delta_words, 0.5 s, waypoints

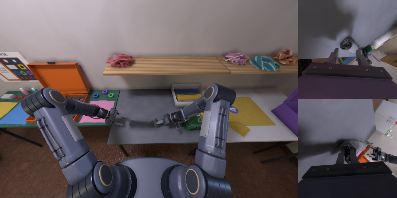R 70 736 398, -81 59 2, -48 -64 -60, 15. L -205 697 399, 76 64 3, 44 -55 71, 56. Base. Head 0 48. Camera 774, 0 74 67, 100 0 0

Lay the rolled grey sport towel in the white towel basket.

R right 0 tipaway 0 close 1 L right 3 up 6 tipaway 38 cw 33 tipleft 2 open 5 B500500500 E501500
